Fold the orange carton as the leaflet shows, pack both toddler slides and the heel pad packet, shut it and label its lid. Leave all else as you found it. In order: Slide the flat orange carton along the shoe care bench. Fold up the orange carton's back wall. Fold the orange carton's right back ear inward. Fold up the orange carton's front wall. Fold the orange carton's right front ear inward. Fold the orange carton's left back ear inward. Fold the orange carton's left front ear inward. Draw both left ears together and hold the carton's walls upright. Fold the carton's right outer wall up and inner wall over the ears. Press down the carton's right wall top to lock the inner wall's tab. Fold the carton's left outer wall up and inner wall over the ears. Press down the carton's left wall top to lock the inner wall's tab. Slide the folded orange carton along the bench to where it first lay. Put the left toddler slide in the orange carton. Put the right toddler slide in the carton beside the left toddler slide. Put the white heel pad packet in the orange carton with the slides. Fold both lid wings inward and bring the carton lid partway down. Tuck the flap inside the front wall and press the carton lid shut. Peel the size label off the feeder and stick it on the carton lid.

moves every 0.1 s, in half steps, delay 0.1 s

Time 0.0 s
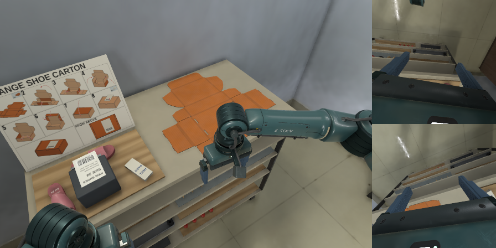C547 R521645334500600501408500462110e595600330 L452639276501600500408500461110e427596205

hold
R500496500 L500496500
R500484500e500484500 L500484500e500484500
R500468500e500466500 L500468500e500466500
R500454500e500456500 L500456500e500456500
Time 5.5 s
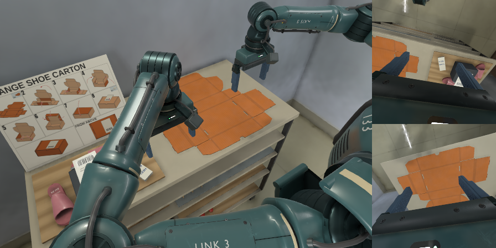C547 R547620403499600500413499450110e622575409 L487613337501600500414500449110e472570263

R470510473481516513500e502510501
R464510468478522516500e501512502
R457508464472526520500e499518502
R450504460466530522500e501518502
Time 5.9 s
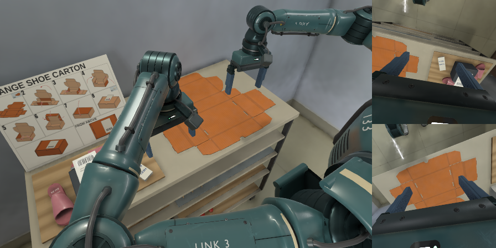C547 R540622396486598484408481465110e622578409 L487613337501600500414500449110e472570263

R443498457458536522500e501522502
R438490457452542521500e501524502
R433482458446548521500e501528502
R428472466439552519500e502534501
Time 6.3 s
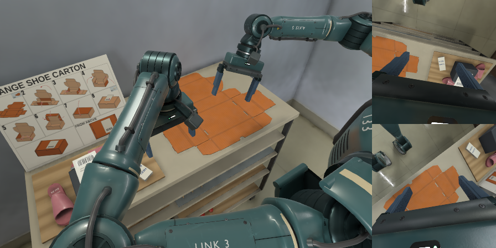C547 R527621387463584461408461503110e622583410 L487613337501600500414500449110e473571263

R426462479432556518500e504534501
R423456492426560516500e506532500
R426450510418564512500e504538499
R432450531411566510500e504540499
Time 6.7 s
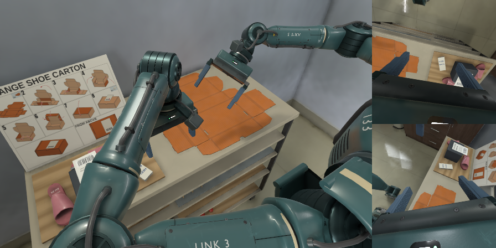C547 R511612383434553446427469561110e622591410 L487613337501600500414500449110e473571263

R437452557405568509500e508538498
R445464581402568506500e507542496
R457478601398568505500e505542495
R470496618394568506500e507540494
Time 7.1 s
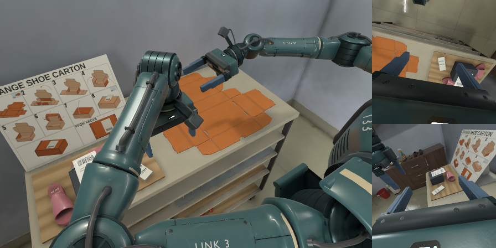C547 R497603396408514464469527591110e623599409 L487613337501600500414500449110e472570263

R489518634394568506500e509542494
R506540643394570506500
R526540648397572509500
R549520650407570515500
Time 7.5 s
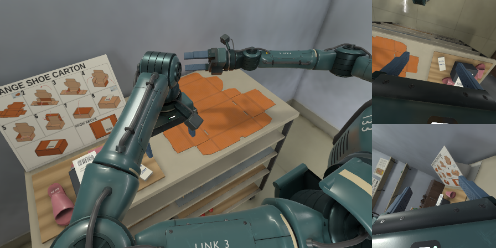C547 R496608426401500512506588548110e624607408 L487613337501600500414500449110e473571263

R569494647416570521500e520498505
R582484633425566520500
R590490617429564519500
R595508597431560519500
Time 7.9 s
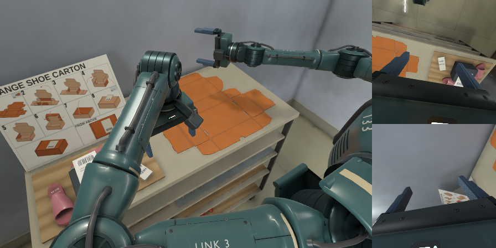C547 R511607457419510558500599483110e629605409 L487613337501600500414500449110e473570263

R599534583428560517500e516490506
R602568570422562517500
R604596557418564518500
R602616532417562516500e505518496
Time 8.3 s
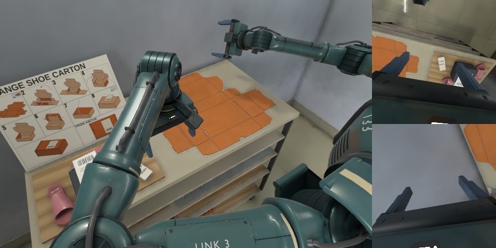C547 R530615473444536575473577442110e631605410 L487613337501600500414500449110e472570263

R594616512421560515500e505516496
R583602492428556511500
R570590477436550507500
R556572470446542506500
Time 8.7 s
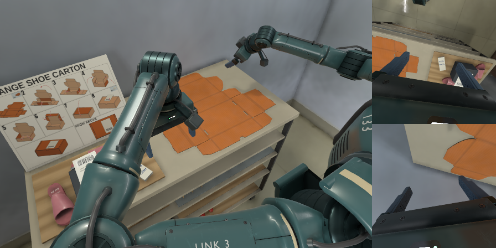C547 R553642476473577557432527431110e633610408 L487613337501600500414500449110e472570263

R547558468454534504500
R537544469463528502500
R526532474471520500500
R518520481479514499500
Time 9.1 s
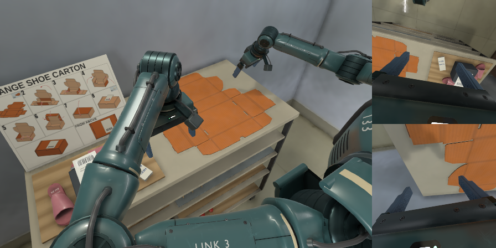C547 R563654469482592535416504446110e633613408 L487613337501600500414500449110e473570263

R509512489488508501500
hold
R502500499
hold
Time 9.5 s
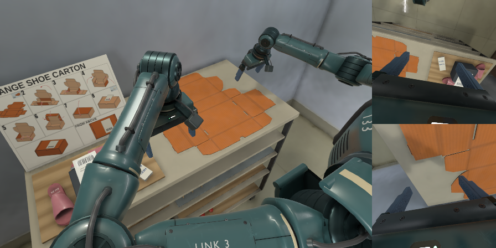C547 R564657467483595528413499450110e633613407 L487613337501600500414500449110e473570263

hold
L493522537505500503460
L487544576507500504460
L483554592510500506460
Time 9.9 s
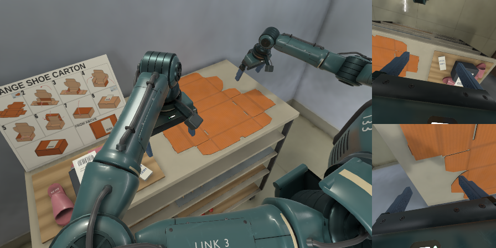C547 R565656467483594528414500450110e633613407 L486615339500600501414500449109e472570265

L483552592510500506460
L485550589512500505460e502498568
L485550591512500507460e504502569
R500502500 L483550590512500507460e507510571
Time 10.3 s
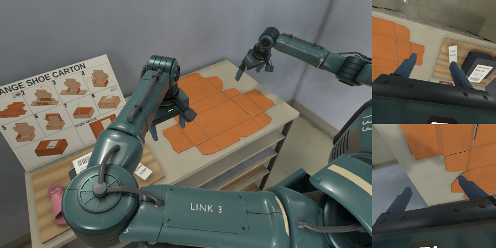C547 R565656467483594528414500450110e633613407 L482628362495599509414500449069e472570284

L483552590512502505466e510512568
L483552590512502505500
L485552589510500508500
L485550589510500508500
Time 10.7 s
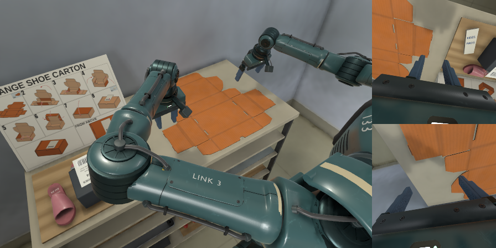C547 R565657467483594528414500450110e633614407 L479638379491598515414500450037e473573296

L484548587512500505500
L484544579512500505500
L487540568510500506500
L490532556507500504500e524518543
